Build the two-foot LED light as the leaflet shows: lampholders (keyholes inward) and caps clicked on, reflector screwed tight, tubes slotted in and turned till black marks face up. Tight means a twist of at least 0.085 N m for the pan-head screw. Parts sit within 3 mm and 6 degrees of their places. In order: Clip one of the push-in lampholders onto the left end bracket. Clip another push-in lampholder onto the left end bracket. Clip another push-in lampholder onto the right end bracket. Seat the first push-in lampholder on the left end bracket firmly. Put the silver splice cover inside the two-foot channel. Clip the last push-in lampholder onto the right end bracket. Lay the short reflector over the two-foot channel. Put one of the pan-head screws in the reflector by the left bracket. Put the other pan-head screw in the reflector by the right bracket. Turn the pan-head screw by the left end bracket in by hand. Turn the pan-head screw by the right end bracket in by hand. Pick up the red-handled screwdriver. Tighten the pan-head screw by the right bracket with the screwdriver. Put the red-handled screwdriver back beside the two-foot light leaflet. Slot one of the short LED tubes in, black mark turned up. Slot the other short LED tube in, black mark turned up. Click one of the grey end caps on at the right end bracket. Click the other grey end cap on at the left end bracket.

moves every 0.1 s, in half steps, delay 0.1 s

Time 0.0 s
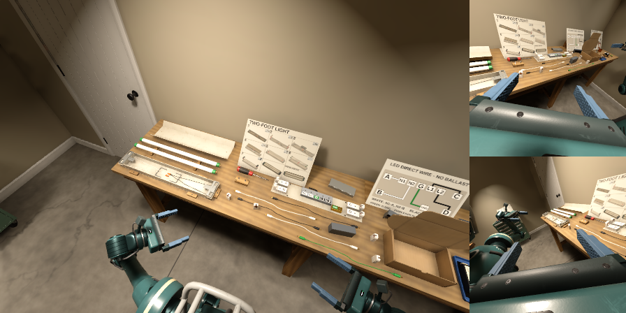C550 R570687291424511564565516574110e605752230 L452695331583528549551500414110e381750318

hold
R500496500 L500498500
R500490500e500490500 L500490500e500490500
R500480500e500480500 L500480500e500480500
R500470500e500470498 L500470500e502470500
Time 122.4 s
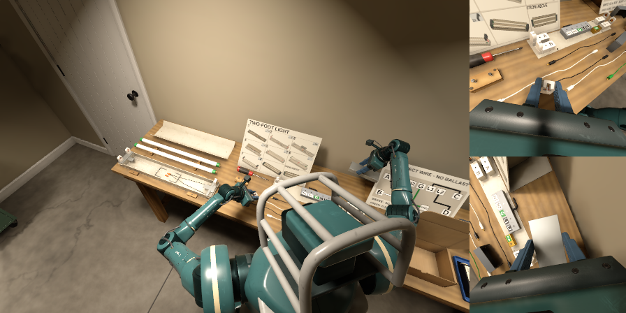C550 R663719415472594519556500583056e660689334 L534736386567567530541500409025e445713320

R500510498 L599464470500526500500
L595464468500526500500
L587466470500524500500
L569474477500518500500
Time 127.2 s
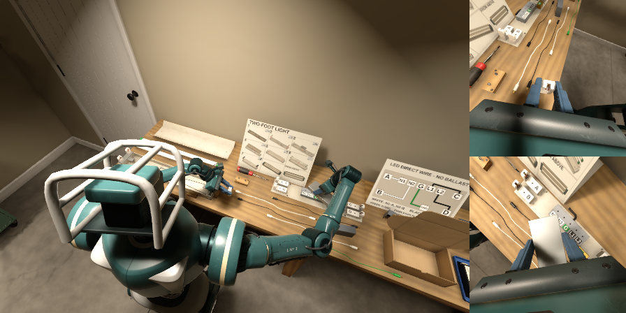C550 R602721386480594528583500557056e569689312 L495726387572567483477500403025e385710384

B508536482
B507535482
B507533483
B507532484
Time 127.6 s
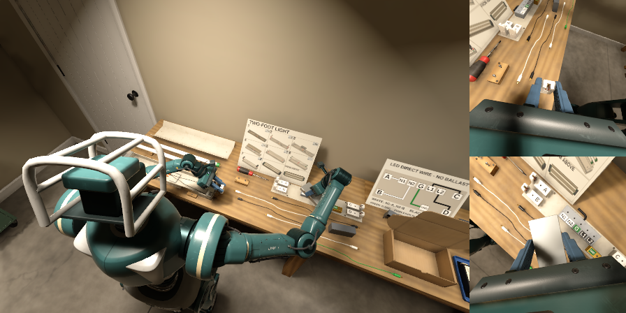C550 R592721384482594529585500552056e556689312 L486726391571567479472500404025e376710393

B507530485
B506529485
B505527486
B505525487
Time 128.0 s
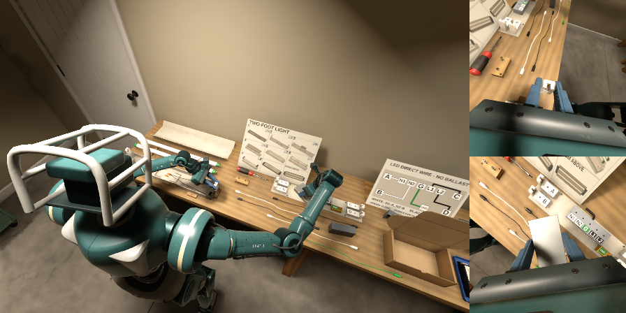C550 R584721383483594530588500548056e545689312 L479726394570567476468500405025e369710402

B505523489
B505521490
B504519490
B503517491
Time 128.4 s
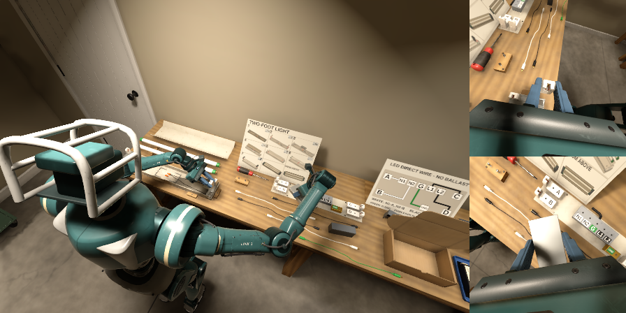C550 R579721382484594531589500545056e537689313 L473726397569567474465500406025e364710408

B503514493
B503512494
B502510495
B501507496
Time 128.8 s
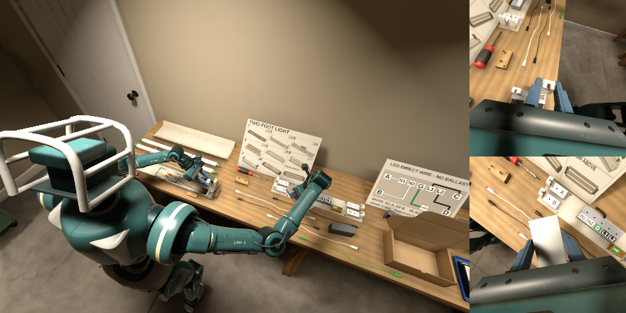C550 R575721382485594531590500544056e532689313 L470726399569567473463500407025e361710412

B501505498
hold
hold
hold
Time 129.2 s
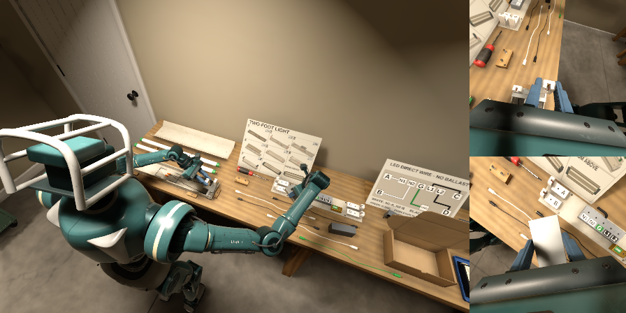C550 R574721382485594531590500543056e531689313 L469726399569567472463500407025e360710412

hold
hold
L502502500
L510512500
L522522501
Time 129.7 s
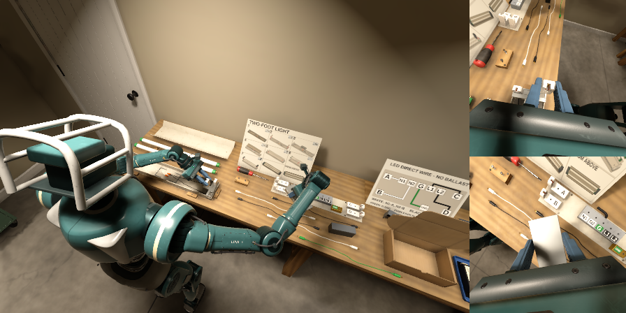C550 R574721382485594531590500543056e531689313 L470726399569567472463500407025e361711412

L530532501
L534536499500502500500
L528532501
L520522501
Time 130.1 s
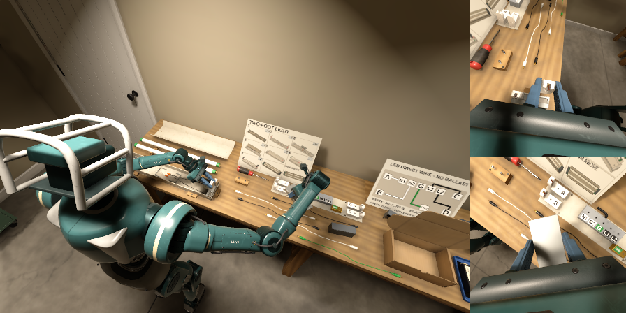C550 R574721382485594531590500543056e531689313 L476733399568567472462500408025e366712410

L510512500
hold
hold
hold
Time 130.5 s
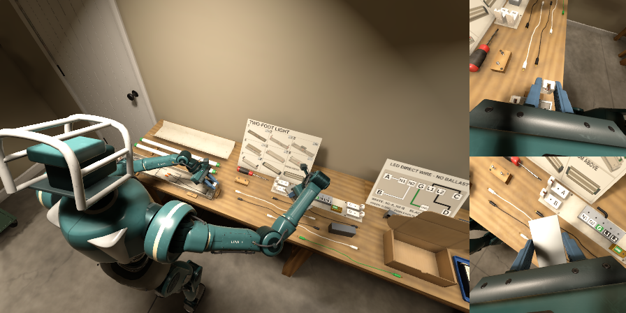C550 R574721382485594531590500543056e531689313 L478735399568567472462500408025e367712409

L488512501
L476524501500498500500
L468534501
L466536499500498500500
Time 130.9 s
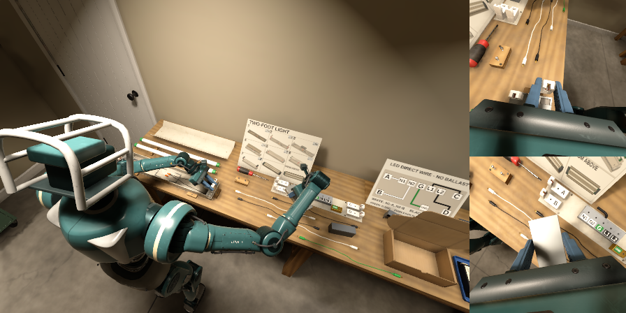C550 R574721382485594531590500543056e531689313 L474739399569567472463500407025e362714409

L476532499500498500500
L488526499
L496514502
hold
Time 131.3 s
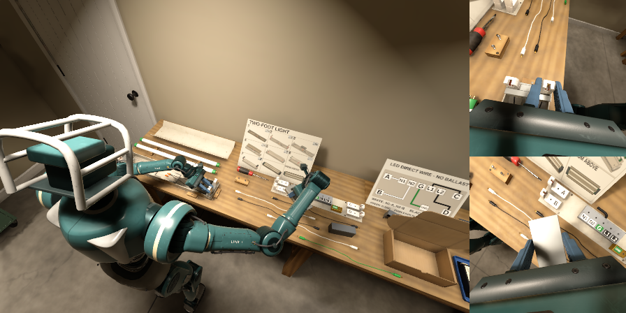C550 R574721382485594531590500543056e531689313 L470745399569567473463500407025e358717407

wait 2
L500502500
L500506500
L500510498
L500510498
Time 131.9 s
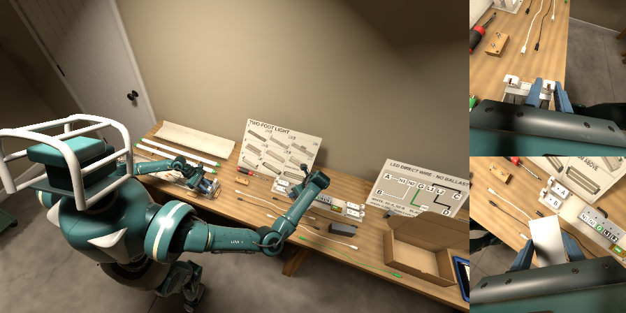C550 R574721382485594531590500543056e531689313 L470746400569567473463500407025e358717407

L500510500
L500512500
L500512500
L500512502500498500500
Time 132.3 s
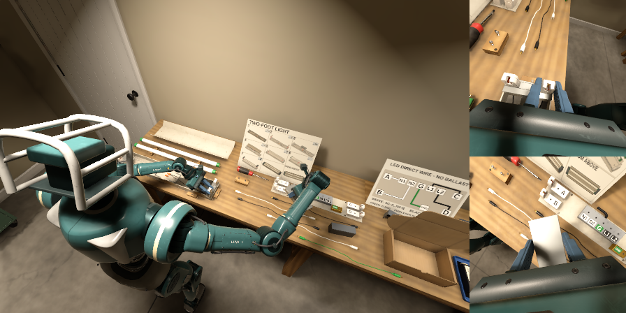C550 R574721382485594531590500543056e531689313 L470748399569567473463500407025e358718406

L500514502
L500516502
L500520502500500502500
L500522502
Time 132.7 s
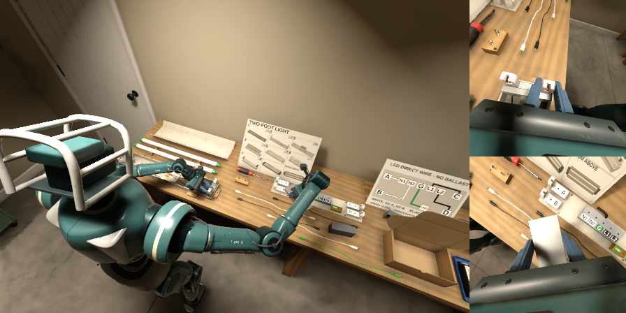C550 R574721382485594531590500543056e531689313 L470749399570566473464500407025e358718406

L500526502
L500524502
L500528502
L500532502
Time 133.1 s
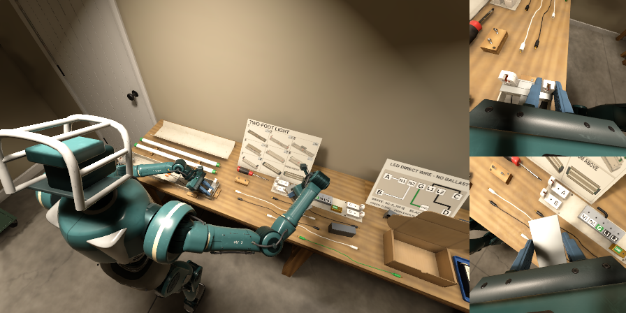C550 R574721381485594531590500543056e531689313 L470750399570566473464500407025e358718405

L502502502500500500500
L502502502500500504500
hold
hold
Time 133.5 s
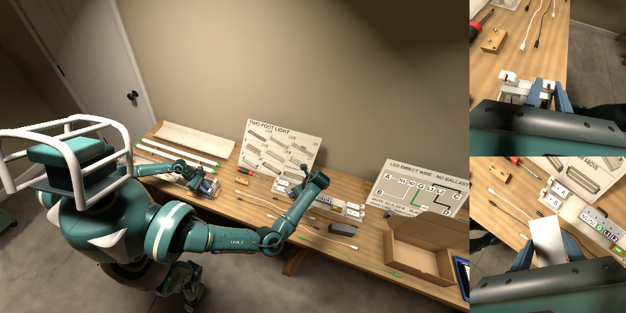C550 R574721382485594531590500543056e531689313 L470750399569567472463499407025e358718406

L500502500
hold
hold
L500500500502498502500
L498496500
